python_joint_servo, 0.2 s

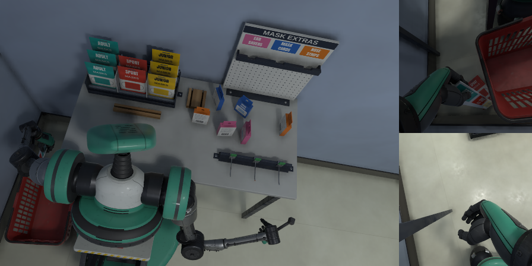R joints -2 11 90 108 44 -102 70, 145 -637 549, 62 24 -75, -51 -61 -61, 24, tips 15 27 124, 20 67 126, 4 66 126, -13 67 122, -27 69 109. L joints 47 50 -34 41 83 -64 -96, 414 546 278, -30 35 -89, -30 85 44, 0, tips 15 -40 124, 21 -54 125, 5 -52 125, -13 -49 121, -28 -52 110. Torso joints 11. Base. Camera -126 -170 2043, 41 -7 -91, 12 -98 13
right.servo_j([-0.040, 0.197, 1.579, 1.882, 0.761, -1.773, 1.219])
right.gripper.move(0.024)
right.move_thumb(0.015, 0.027, 0.124)
right.move_index(0.020, 0.067, 0.126)
right.move_middle(0.004, 0.066, 0.126)
right.move_ring(-0.013, 0.067, 0.122)
right.move_little(-0.027, 0.069, 0.109)
left.servo_j([0.813, 0.877, -0.595, 0.714, 1.441, -1.115, -1.684])
left.gripper.move(0.000)
left.move_thumb(0.015, -0.040, 0.124)
left.move_index(0.021, -0.054, 0.125)
left.move_middle(0.005, -0.052, 0.125)
left.move_ring(-0.013, -0.049, 0.121)
left.move_little(-0.028, -0.052, 0.110)
torso.move(0.011)
base.move(0.000, 0.000, 0.000)

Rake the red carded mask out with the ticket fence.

right.gripper.move(0.025)
left.servo_j([0.810, 0.875, -0.600, 0.756, 1.426, -1.113, -1.638])
left.move_thumb(0.013, -0.070, 0.109)
left.move_index(0.019, -0.035, 0.116)
left.move_middle(0.005, -0.046, 0.121)
left.move_ring(-0.012, -0.044, 0.118)
